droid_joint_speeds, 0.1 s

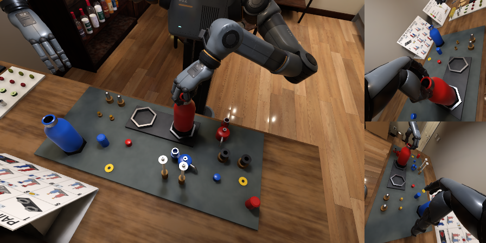R joints 33 85 -5 97 115 -86 -36, 534 -381 308, 1 -1 -100, 51 86 0, 96, tips 17 -13 122, 29 106 123, 6 107 125, -18 107 121. L joints 49 54 -34 130 64 -82 33, 511 59 243, 0 -1 -100, -76 64 0, 31, tips 17 -22 123, 26 -70 125, 6 -69 125, -13 -42 57. Torso joints 719. Base. Camera 910 147 704, -54 -13 -83, -28 96 4

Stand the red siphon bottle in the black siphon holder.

[0.00, 0.00, 0.00, 0.00, 0.00, 0.00, 0.00, 0.00, 0.000, 0.000, 0.000, 0.000, 0.000, 0.000, 0.000, 0.000, 0.000, 0.000, 0.000, 0.000, 0.00, 0.01, -0.04, 0.01, -0.03, 0.02, -0.10, 0.83, 0.000, 0.000, 0.000, 0.000, 0.000, 0.000, 0.000, 0.000, 0.000, 0.000, 0.000, 0.000, 0.000, 0.000, 0.000, 0.00]
